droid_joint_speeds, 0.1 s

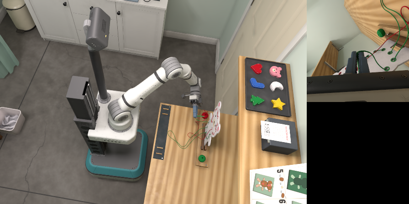R joints -32 46 102 -60 96 -87, 530 66 177, 5 -98 -17, 49 17 -86, 4. Torso joints 474. Base. Camera 239 -630 1615, 1 47 -89, 99 11 7

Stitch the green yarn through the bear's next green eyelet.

[0.06, -0.02, 0.04, -0.11, -0.14, -1.31, 1.00, 0.000, 0.000, 0.000, 0.00]
